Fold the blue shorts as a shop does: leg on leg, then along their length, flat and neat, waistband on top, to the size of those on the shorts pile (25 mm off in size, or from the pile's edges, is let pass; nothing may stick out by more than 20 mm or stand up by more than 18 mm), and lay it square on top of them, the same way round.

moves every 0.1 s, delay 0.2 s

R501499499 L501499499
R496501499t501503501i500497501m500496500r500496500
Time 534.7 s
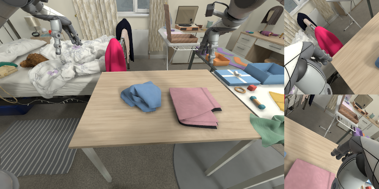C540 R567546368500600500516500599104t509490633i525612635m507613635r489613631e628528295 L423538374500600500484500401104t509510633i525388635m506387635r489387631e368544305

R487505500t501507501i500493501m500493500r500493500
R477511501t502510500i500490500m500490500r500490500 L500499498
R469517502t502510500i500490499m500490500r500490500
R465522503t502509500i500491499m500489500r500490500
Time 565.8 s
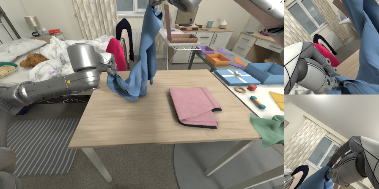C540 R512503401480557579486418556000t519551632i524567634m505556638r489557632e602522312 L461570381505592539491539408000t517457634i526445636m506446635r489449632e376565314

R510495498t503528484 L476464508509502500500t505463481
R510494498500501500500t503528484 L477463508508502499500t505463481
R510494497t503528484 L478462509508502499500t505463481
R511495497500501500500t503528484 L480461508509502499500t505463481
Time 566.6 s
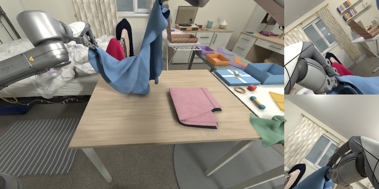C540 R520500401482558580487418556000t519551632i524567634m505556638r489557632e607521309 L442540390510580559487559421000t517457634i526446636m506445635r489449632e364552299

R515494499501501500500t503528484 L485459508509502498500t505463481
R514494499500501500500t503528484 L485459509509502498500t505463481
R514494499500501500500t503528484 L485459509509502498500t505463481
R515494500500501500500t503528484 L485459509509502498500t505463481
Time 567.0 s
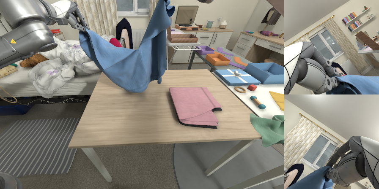C540 R525497401483557580488418556000t519551632i524567634m505556638r489557632e610520307 L435522395514572568486569429000t517457634i526446636m506445635r489449632e362546295

R516494500500501500500t503528484 L486459509510502498500t505463481
R515495500t503528484 L488462508509502499500t505463481
R512496499t503528484 L491470506507501499500t505463481
R508497499t503528484 L495480503505501499500t505463481
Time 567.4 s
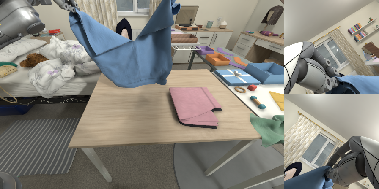C540 R531495402484557580489418556000t519551632i524567634m505556638r489557632e612520305 L429507399517564574486576437000t517457634i526446636m506445635r489449632e362544296

Rt503528484 L498490501t505463481
Rt503528484 L500496499t505463481
Rt503528484 Lt505463481
Rt503528484 Lt505463481
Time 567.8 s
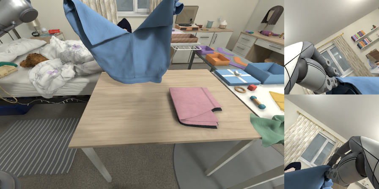C540 R535494402484557580489418556000t519551632i524567634m505556638r489557632e614520303 L425496402520558579486582444000t517457634i526446636m506445635r489449632e363543297

Rt503528484 Lt505463481
Rt503528484 Lt505463481
Rt503528484 L501498497t505463481
Rt503528484 L502498497t505463481
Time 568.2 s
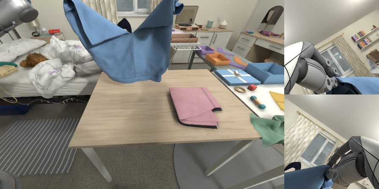C540 R535494402484557580489418556000t519551632i524567634m505556638r489557632e614520303 L425496402520557579486582445000t517457634i526446636m506445635r489449632e363543297

Rt503528484 Lt505463481
Rt503528484 L501499498t505463481
Rt503528484 Lt505463481
Rt503528484 Lt505463481
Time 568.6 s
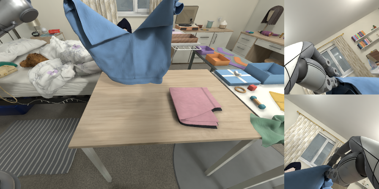C540 R534494402484557580489418556000t519551632i524567634m505556638r489557632e614520303 L426496402520557579486582445000t517457634i526446636m506445635r489449632e363543298

Rt503528484 Lt505463481
Rt503528484 Lt505463481
Rt503528484 Lt505463481
Rt503528484 Lt505463481
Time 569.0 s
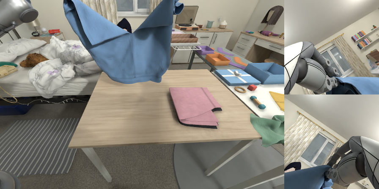C540 R534494402484557580489418556000t519551632i524567634m505556638r489557632e614520303 L426496402520557579486582445000t517457634i526446636m506445635r489449632e363543297

Rt503528484 Lt505463481
Rt503528484 Lt505463481
Rt503528484 Lt505463481
Rt503528484 Lt505463481
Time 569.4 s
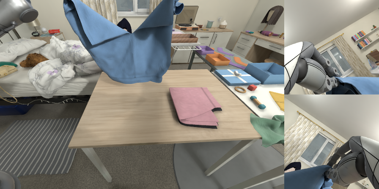C540 R534494402484557580489418556000t519551632i524567634m505556638r489557632e614520303 L426496402520557579486582445000t517457634i526446636m506445635r489449632e363543297

Rt503528484 Lt505463481
Rt503528484 Lt505463481
Rt503528484 Lt505463481
Rt503528484 Lt505463481
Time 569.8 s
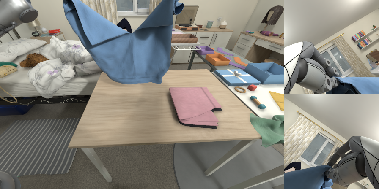C540 R534494402484557580489418556000t519551632i524567634m505556638r489557632e614520303 L426496402520557579486582445000t517457634i526446636m506445635r489449632e363543297

Rt503528484 Lt505463481
Rt503528484 Lt505463481
Rt503528484 Lt505463481
Rt503528484 Lt505463481
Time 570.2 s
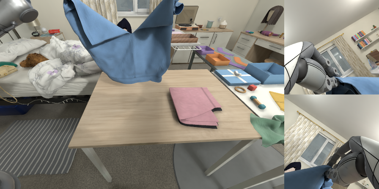C540 R534494402484557580489418556000t519551632i524567634m505556638r489557632e614520303 L426496402520557579486582445000t517457634i526446636m506445635r489449632e363543297

Rt503528484 Lt505463481
Rt503528484 Lt505463481
Rt503528484 Lt505463481
Rt503528484 Lt505463481
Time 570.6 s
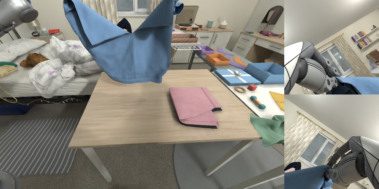C540 R534494402484557580489418556000t519551632i524567634m505556638r489557632e614520303 L426496402520557579486582445000t517457634i526446636m506445635r489449632e363543297

Rt503528484 Lt505463481
Rt503528484 Lt505463481
Rt503528484 Lt505463481
Rt503528484 Lt505463481
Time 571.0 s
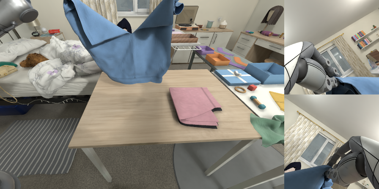C540 R534494402484557580489418556000t519551632i524567634m505556638r489557632e614520303 L426496402520557579486582445000t517457634i526446636m506445635r489449632e363543297

Rt503528484 Lt505463481
Rt503528484 Lt505463481
Rt503528484 Lt505463481
Rt503528484 Lt505463481
